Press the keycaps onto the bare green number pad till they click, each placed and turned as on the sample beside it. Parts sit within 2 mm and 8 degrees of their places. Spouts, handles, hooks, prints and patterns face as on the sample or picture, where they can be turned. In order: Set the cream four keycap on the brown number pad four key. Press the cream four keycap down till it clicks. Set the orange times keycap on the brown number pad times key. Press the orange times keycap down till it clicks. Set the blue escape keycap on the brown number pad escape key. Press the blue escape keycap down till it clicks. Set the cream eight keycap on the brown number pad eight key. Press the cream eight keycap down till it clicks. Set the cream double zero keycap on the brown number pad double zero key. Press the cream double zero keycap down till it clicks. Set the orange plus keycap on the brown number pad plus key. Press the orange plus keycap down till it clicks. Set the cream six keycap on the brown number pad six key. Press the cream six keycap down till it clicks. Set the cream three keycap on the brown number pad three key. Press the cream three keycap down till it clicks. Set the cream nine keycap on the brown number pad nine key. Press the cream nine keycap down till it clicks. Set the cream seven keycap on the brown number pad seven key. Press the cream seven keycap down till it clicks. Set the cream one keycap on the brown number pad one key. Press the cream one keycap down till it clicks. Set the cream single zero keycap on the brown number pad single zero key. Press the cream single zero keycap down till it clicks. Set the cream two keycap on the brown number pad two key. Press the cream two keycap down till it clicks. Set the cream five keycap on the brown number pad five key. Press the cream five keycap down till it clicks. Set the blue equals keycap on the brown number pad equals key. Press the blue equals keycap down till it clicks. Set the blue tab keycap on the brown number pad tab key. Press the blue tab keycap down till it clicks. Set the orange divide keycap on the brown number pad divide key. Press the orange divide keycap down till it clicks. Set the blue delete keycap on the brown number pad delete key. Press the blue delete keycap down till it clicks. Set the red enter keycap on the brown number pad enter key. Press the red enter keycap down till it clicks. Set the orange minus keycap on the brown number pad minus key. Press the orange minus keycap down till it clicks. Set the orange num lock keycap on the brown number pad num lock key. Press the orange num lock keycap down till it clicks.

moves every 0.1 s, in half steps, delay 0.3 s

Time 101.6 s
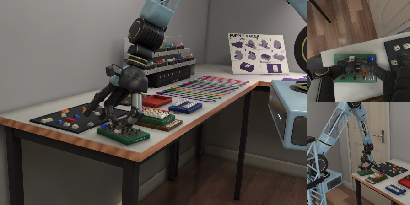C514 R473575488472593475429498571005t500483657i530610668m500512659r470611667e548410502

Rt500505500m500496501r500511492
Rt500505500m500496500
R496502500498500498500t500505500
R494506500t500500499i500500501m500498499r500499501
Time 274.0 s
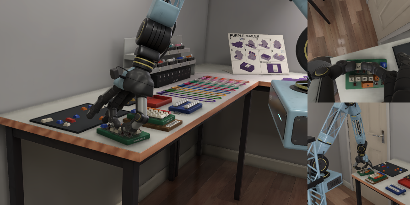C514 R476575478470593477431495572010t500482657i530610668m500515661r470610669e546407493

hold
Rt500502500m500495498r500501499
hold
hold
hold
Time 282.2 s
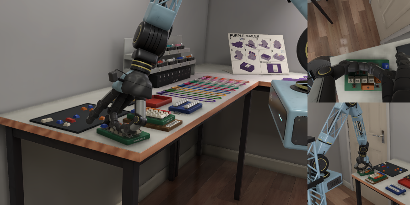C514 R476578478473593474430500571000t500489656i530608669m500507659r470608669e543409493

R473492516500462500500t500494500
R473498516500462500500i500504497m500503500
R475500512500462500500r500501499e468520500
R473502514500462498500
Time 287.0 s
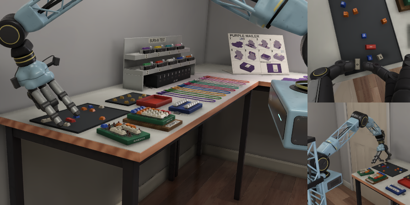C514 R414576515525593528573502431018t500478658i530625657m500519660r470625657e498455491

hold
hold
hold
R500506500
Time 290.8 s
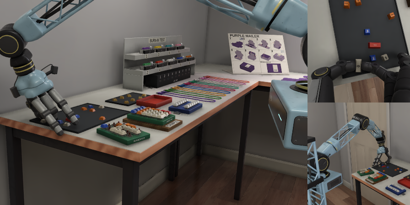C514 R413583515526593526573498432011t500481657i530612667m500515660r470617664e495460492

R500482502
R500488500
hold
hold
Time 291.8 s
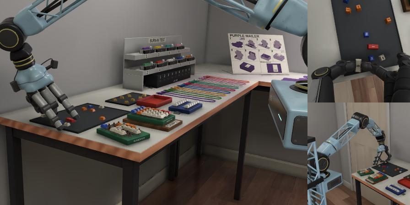C514 R414578515526593527574499433011t500481657i530612667m500515660r470612667e496458492

R581486456500502500500
R593492451
R594492449498502498500
R594494449
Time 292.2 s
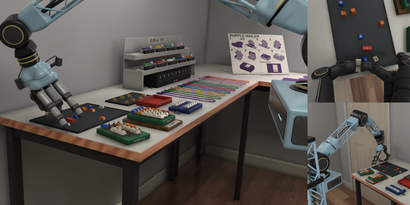C514 R420575512526593527574499433011t500481657i530611668m500515660r470612667e500450491

R594494449
R594494449498502498500
R594494449r500499500
R592494449498502496500
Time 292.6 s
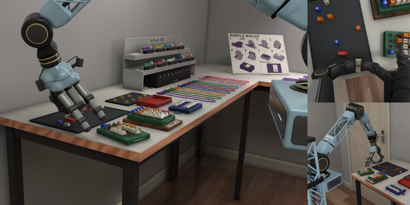C514 R439574502526593527573499432011t500481657i530611668m500515660r470611668e509435488

R592494449i500499500r500499500
R592494449498504498500
R593496451
R583500456
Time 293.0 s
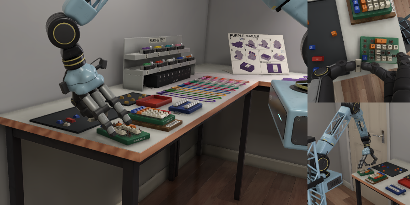C514 R458573491527593526573498431011t500481657i530611668m500515660r470610668e518424483

R567504463
R544510477
R523514488
R508512495
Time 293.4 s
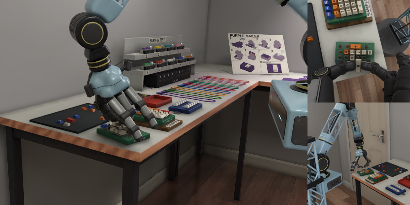C514 R479573480527593525572498430011t500481657i530610668m500515660r470610668e527415477

hold
R500500500500500498500
hold
hold
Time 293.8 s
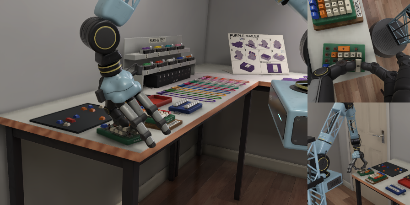C514 R483575478528593525572497430011t500481657i530610668m500515660r470610668e527415477

hold
hold
R502506498
R504512498
R502514500498502498500
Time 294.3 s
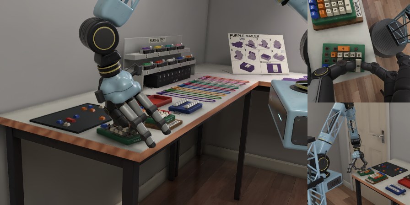C514 R483575478528593525572497430011t500481657i530610668m500515660r470610668e527415477

R500510500
R500506500500500500500
hold
R500502500
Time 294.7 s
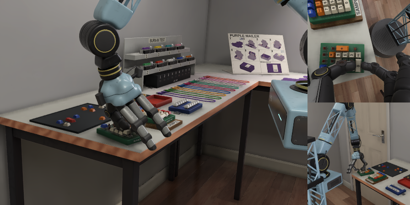C514 R484577477529593524571496430011t500481657i530610668m500515660r470610668e525416477

hold
hold
hold
hold
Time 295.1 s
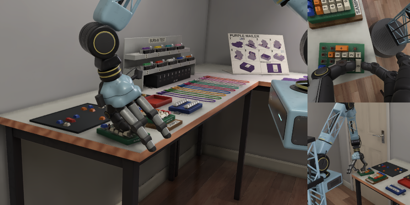C514 R484577478529593524571496430011t500481657i530610668m500515660r470610668e525417477

R500500502
R502500504
hold
Rt500501500i500501500r500501500
hold
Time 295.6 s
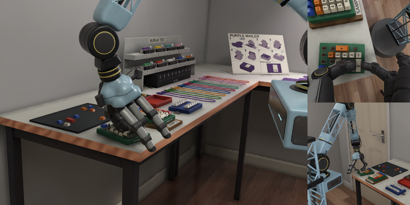C514 R484577478529593524571496430011t500481657i530610668m500515660r470610668e525416477

hold
Rt500501500
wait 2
R500498500
R500494500
R500488500
R498486498t500501500m500498499
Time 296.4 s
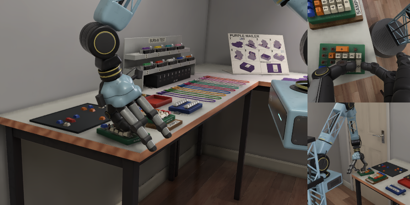C514 R484577478529593524571496430009t500482657i530611668m500514660r470611668e525416477

R498490496
R496494496t500499501i500507495m500501501r500507495
Rt500503501i500514489m500498501r500514489
Rt500504501m500496501
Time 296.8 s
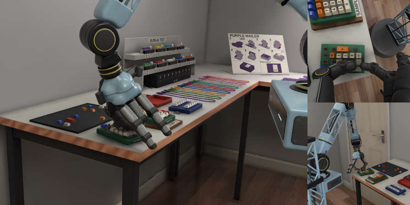C514 R483575478529593524571496430006t500483657i530611668m500512659r470611668e526415477

Rt500505500
Rt500505500m500496500
R506502500504500504500t500504500m500497500
R508506499506500506500t500499500m500499500
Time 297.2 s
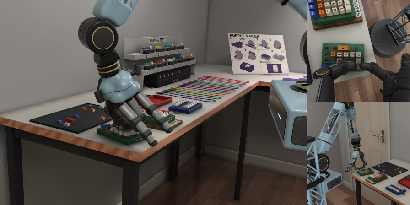C514 R483575477529593524571496430001t500485658i530623658m500510660r470623658e526415477

R506510500t500501499i500498502m500496498r500497502
R500514500i500496504r500494505
R500514500t500503499i500495504m500495498r500492506
R502512500t500502499i500495504m500497498r500494505
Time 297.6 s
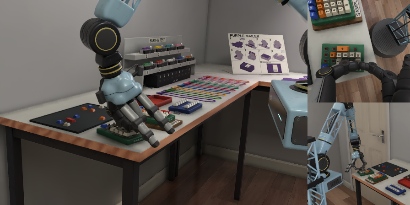C514 R484575477527593526571499430000t500488658i530624657m500509661r470624657e527415475

R502514500t500502499i500496503m500496498r500494505
R502518500500500500500t500504499i500492506m500493497r500493505
Rt500504499i500492506m500493497r500492505
Ri500492505r500492505
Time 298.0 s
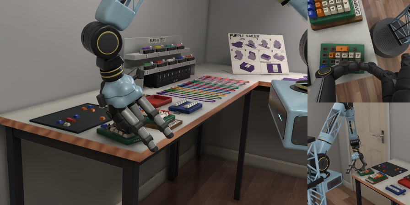C514 R484577477526593527571500430000t500488657i530619662m500507659r470617663e525415475

Ri500492505r500492505
Ri500492505r500492505
R500506500t500503500
R500486502t500499501i500504498m500499500r500505497
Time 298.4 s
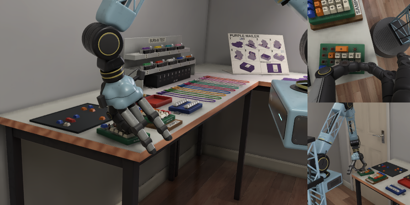C514 R484578478526593527571500430000t500489655i530610668m500507658r470608669e525416475

R495466514500498500500t500493502i500514490m500508501r500516490
R483450545500494500500t500490502i500519486m500512501r500516489
R472452576500488500500i500513490r500514490
R463470597500486500500i500508493r500510492
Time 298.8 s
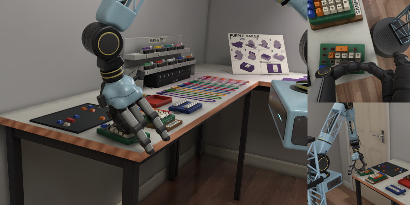C514 R484577478526593527571500430000t500488656i530605672m500507659r470602673e526415475

R462484605500486500500
R458492607502486500500t500499500
R458494607502484500500
R460496605502484502500r500501499
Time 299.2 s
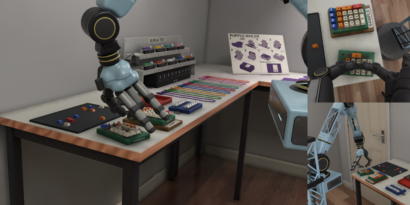C514 R479568491524593528576500435016t500480658i530622659m500519660r470622660e532412480

R460494605502486502500
R460494605502486502500
R460494605502484502500
R460494605500484502500
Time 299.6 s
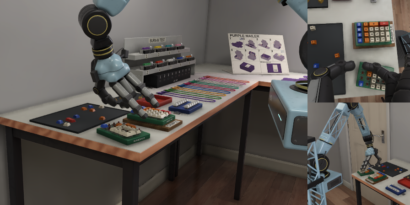C514 R470567513521593531583500444017t500479658i530624657m500519660r470624658e531415489

R460494605500484502500
R458494605502486502500
R460498603502486502500
R461510601502484502500
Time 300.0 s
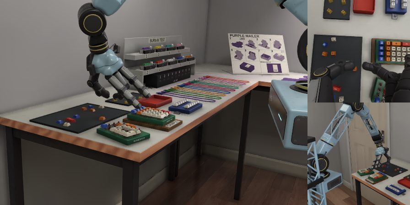C514 R462566535517593533588500453017t500479658i530624657m500519660r470623658e531420499

R467528591500486502500
R477550562500490502500
R486562531
R495554508
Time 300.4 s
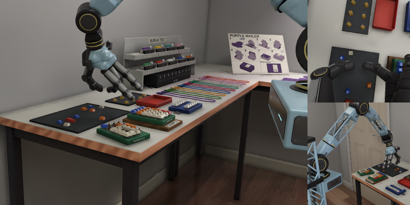C514 R453565556514593535592501462017t500479658i530624657m500519660r470623658e529426509

R498534500
R500514498502500502500
hold
hold
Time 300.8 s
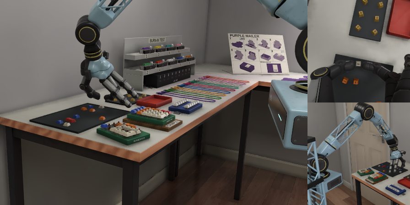C514 R450577565512593535594501466017t500479658i530624657m500519660r470623658e524436515

hold
hold
R502512500500500498500
R502522500498500494500
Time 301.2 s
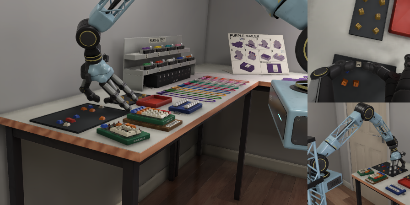C514 R450578565511593536594502466017t500479658i530624657m500519660r470623658e524436515

R500524500
R498514500
R496506500r500502498
R490504503
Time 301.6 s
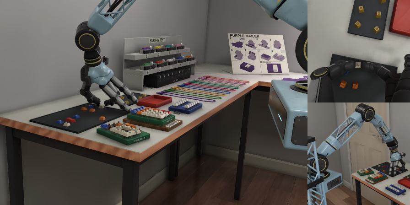C514 R450581565514593535594499466017t500479658i530624657m500519660r470623658e523438516

R484502505
R482500507r500501499
R479500508r500501499
R481502507
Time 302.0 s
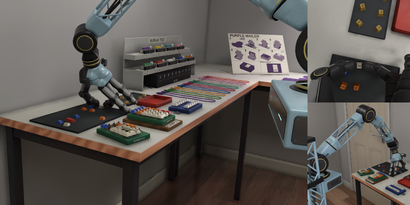C514 R449582566514593534594498466017t500479658i530624657m500519660r470627655e521440517

R482502505
R488500505502498502500r500498501
R496492502500488502500
R502488500500480500500r500497502
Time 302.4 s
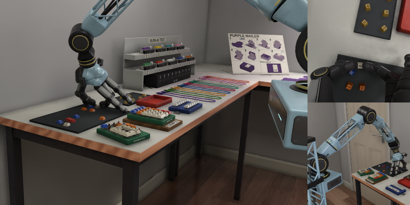C514 R445582567514593534594498466017t500479658i530624657m500519660r470627655e519443517

R504488502500484500500r500497502
R502494498r500502497
R498496500r500503498
Rr500503498
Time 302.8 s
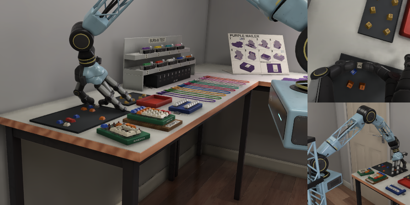C514 R445580567511593536597498475017t500479658i530624657m500519660r470619662e521441517

R500498500r500505496
Rr500504496
hold
hold
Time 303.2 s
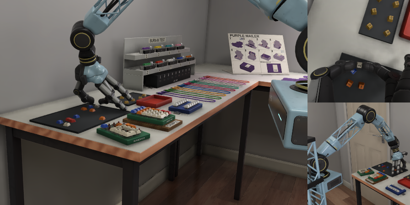C514 R444580567511593536597498476017t500479658i530624657m500519660r470621661e521440517

R500500500500502502500
R502502500502504502500
R506510498502510500500
R506518498500514500500
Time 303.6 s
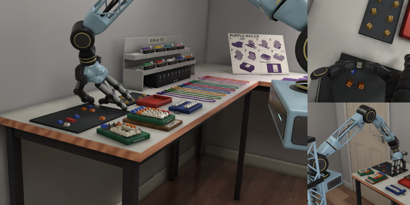C514 R445580567511593536597498476017t500479658i530624657m500519660r470624657e521440517

R504518500500510500500
R502514500
hold
R502508498
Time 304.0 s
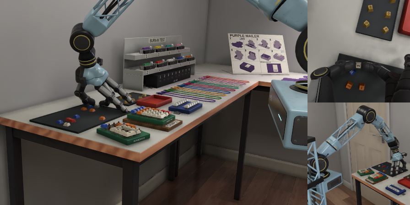C514 R445582567513593535595499469017t500479658i530624657m500519660r470626656e520442517

hold
Rr500498502
Rt500501500m500498500
Rt500504500m500495500r500499501
hold
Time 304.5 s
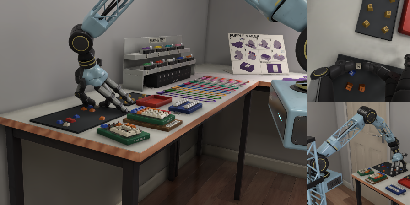C514 R445582567514593535595498469017t500479657i530624657m500519660r470626656e519443517

Rt500504501m500495500
Rt500498501m500499500
Rt500500499i500498502m500497498r500496504
Ri500495504r500493506
Rt500501499i500494505m500497498
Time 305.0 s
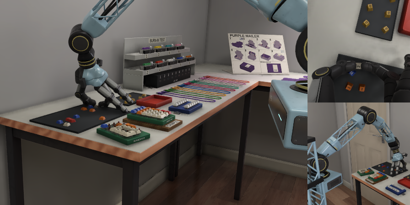C514 R445582567514593535595497469011t500482658i530624657m500516661r470626656e519443517

R502508500i500494505m500497499r500493506
R500514500i500495504r500493506
R500520500i500494504
R500526500
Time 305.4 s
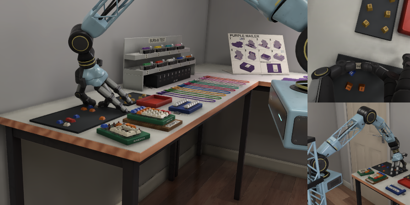C514 R446582567514593534595497469010t500481657i530620660m500515660r470625657e519443518

R502532500i500496503
R502532498
hold
R502528498
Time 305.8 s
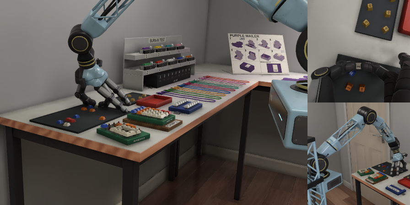C514 R445583567515593534595496469011t500481656i530613665m500516660r470625656e519444518

R502524498
R502522498
R502518498
R502514498
R502512500
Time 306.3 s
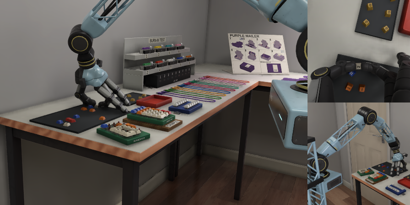C514 R445583567515593534595496469011t500481655i530611667m500516659r470626656e519444518

R500510500
R500506500
R500504500
R500500500
R500496500
R500492500
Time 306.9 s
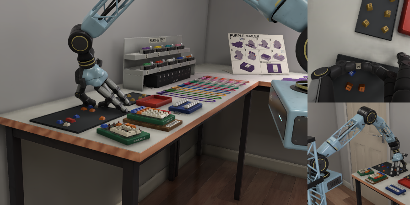C514 R446583567515593534595496469011t500481657i530611667m500515660r470625657e519443518

R500486500r500493506
R500482500t500502500r500492506
R500484500r500493505
R500488500r500495504
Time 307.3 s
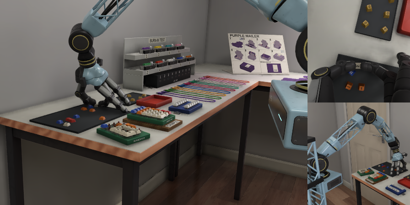C514 R446582567514593535595498469010t500481657i530611667m500514660r470623659e520442517

Rr500496503
hold
hold
R500512500496500496500
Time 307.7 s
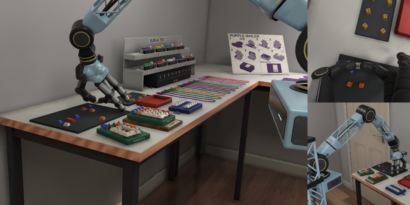C514 R446579567513593535595499468010t500481658i530611667m500514660r470614665e521440516

R500522500492500495500
R498524502492500495500
R500518500
hold
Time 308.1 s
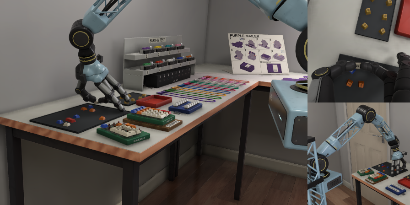C514 R446580567515593533595496468010t500481658i530611667m500514660r470612667e521442518

R502510500
hold
hold
R500500500500500500500
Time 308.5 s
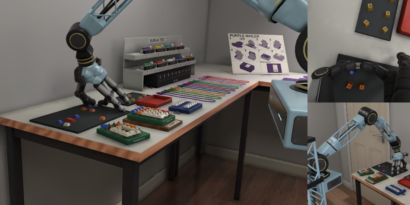C514 R445582567517594530595493469010t500481658i530611667m500514660r470613666e520445520

hold
hold
hold
hold
